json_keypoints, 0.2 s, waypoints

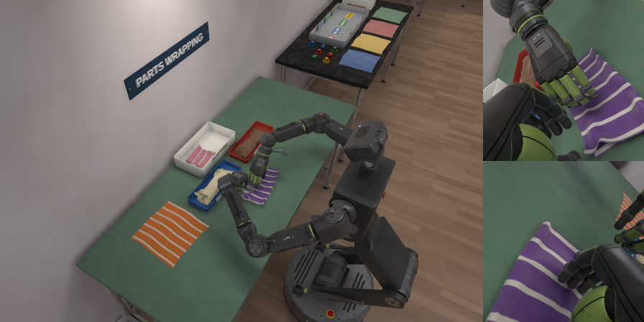R 489 2 36, 0 -1 -100, -7 100 -1, 49, tips 15 15 124, 21 79 125, 4 79 125, -12 80 122, -28 82 109. L 516 132 94, 2 -13 -99, -13 98 -13, 27, tips 15 -26 124, 21 -68 125, 4 -68 125, -12 -68 122, -28 -70 109. Base. Camera -46 1022 1407, 37 -58 -73, -85 -53 -1
{"right": {"points": [488.9, 2.7, 155.8, 491.8, -32.9, 36.1, 486.7, 36.3, 35.5], "thumb": [15.2, 14.7, 124.4], "index": [21.1, 79.0, 125.3], "middle": [3.9, 79.0, 125.3], "ring": [-12.5, 79.6, 121.6], "little": [-27.8, 82.0, 109.1]}, "left": {"points": [514.5, 147.4, 213.1, 513.2, 154.7, 91.0, 519.5, 108.5, 97.3], "thumb": [15.2, -25.5, 124.4], "index": [21.0, -67.6, 125.1], "middle": [4.3, -67.6, 125.1], "ring": [-12.4, -68.0, 122.0], "little": [-27.8, -70.0, 108.9]}, "base": [0.0, 0.0, 0.000]}

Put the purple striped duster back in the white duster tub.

{"right": {"points": [489.1, 2.6, 148.4, 492.2, -32.9, 28.7, 486.9, 36.2, 28.1], "thumb": [15.3, 14.5, 124.4], "index": [21.0, 78.8, 125.2], "middle": [3.9, 79.1, 125.3], "ring": [-12.4, 79.4, 121.6], "little": [-27.7, 82.2, 109.0]}, "left": {"points": [514.4, 147.3, 213.2, 513.1, 154.8, 91.1, 519.5, 108.2, 97.4], "thumb": [15.2, -25.7, 124.4], "index": [21.0, -67.5, 125.1], "middle": [4.4, -67.8, 125.1], "ring": [-12.4, -68.1, 122.0], "little": [-28.0, -69.2, 109.7]}, "base": [0.2, 0.0, 0.000]}
